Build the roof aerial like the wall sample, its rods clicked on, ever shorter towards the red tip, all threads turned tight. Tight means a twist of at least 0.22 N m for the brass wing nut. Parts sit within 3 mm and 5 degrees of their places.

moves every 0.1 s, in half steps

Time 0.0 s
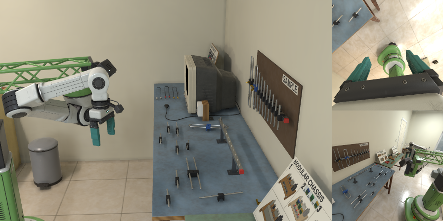C521 R436652574501600500460500408094e354617585

hold
E509492
E528473
E547455
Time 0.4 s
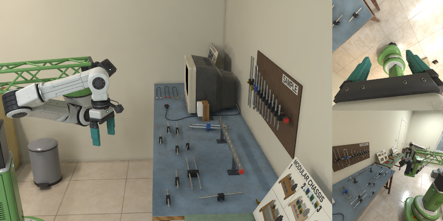C521 R436652574501600500460500408094e354617585

E550452
E535466
hold
hold
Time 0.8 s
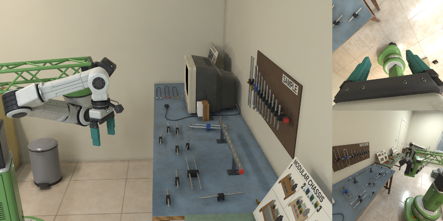C521 R436652574501600500460500408094e354617585

hold
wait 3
R500498500
R500492500e500492500
R500480500e500480500
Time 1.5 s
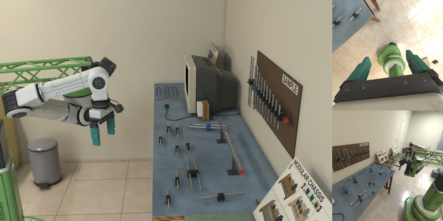C521 R436651574501600500460500408094e354617585

R500466500e500466500
R500454500e500458500
R500444500e502452500
R500446500e502452500
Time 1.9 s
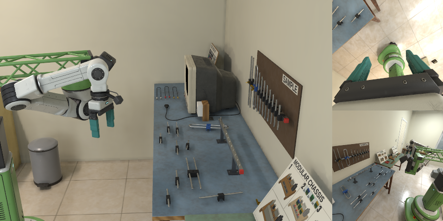C521 R436642574501600500460500408094e354608585

R500452500e500454500
R500456500e500456500
R500458500e500456500
R498458500e498456500
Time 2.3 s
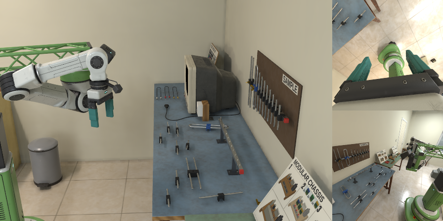C521 R436632574501600500460500408094e354599585

R498454500e500454500
R500454500e500454500
R500454500e500456500
R500458500e500458500
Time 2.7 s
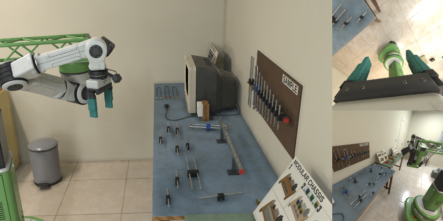C521 R436622574501600500460500408094e354589585

R500460500e500460500
R500468500e498462500
R500480502e498472498
hold
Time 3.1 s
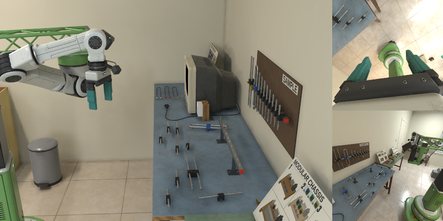C521 R436616574500600500460500408094e354581585

hold
hold
hold
hold
hold
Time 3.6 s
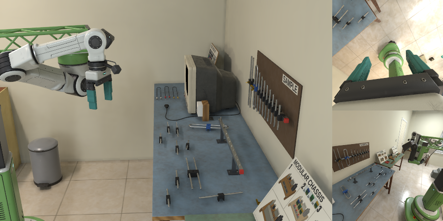C521 R436616574501600500460500408094e354581585

B503502498
B509505493
B516509488
B523513483
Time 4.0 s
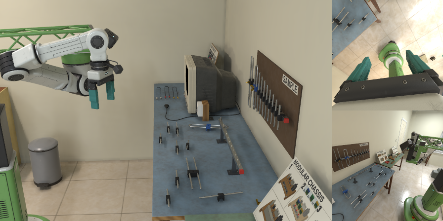C521 R438616575501600500458500409094e356581588

B529516478
B534519474
B538521471
B542523469
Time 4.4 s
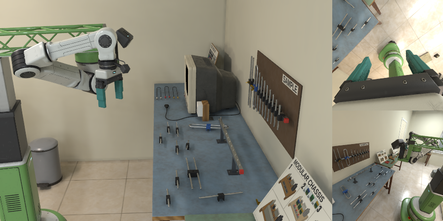C521 R444616577501600500451500413094e364581596

B543524467
B543524467
B542523469
B540521470
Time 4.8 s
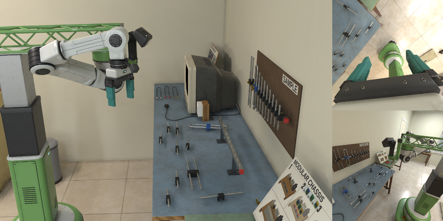C521 R455616580500600499442500419094e376581607

B536520473
B530517477
B524514482
B517510487
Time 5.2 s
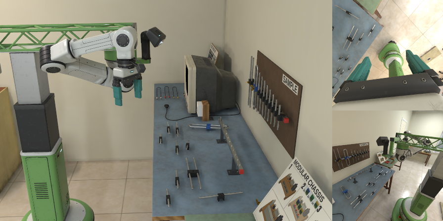C521 R461616581500600499437500423094e385581613

B510506492
hold
hold
hold
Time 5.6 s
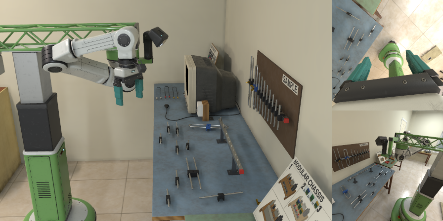C521 R462616581500600499436500423094e386581614

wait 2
E500501
E504515
E512542
E522572
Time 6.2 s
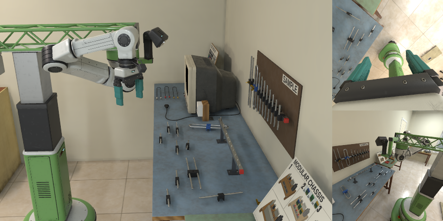C521 R462616581500600499436500423094e386581614

E527590
E526587
E518562
hold
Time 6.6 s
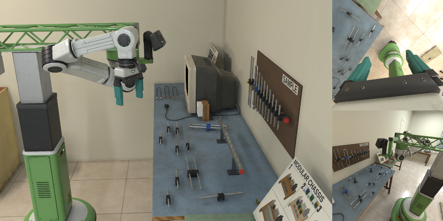C521 R462616581500600499436500423094e386581614

hold
hold
hold
hold
hold
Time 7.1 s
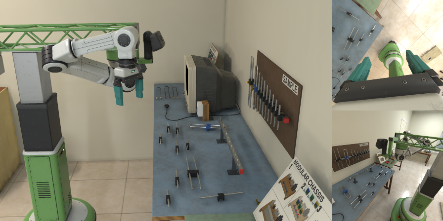C521 R462616581500600499436500423094e386581614

R525512492497508496500
R550524483492516491500
R570532480490522488500e524504475
R577534478489524484500e528520465
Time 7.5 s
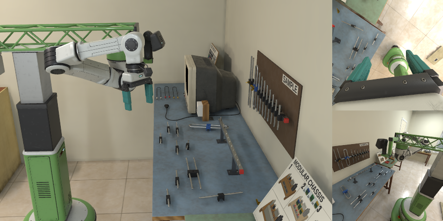C521 R470620578505600495429500430094e390582611

R590538478491526481500e536540451
R598542479490528479500e542538450
R604540480492528477500e547524457
R606538479492528477500e552518460
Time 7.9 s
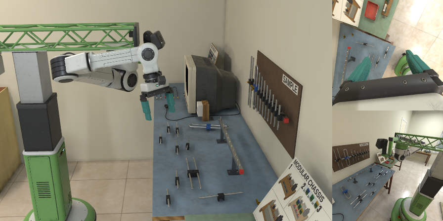C521 R490628573517597486417507445094e398588601

R608540477492528477500e558518461
R607538475492528479500e562520461
R604538468491528481500e568520462
R603538460489530482500e575520465
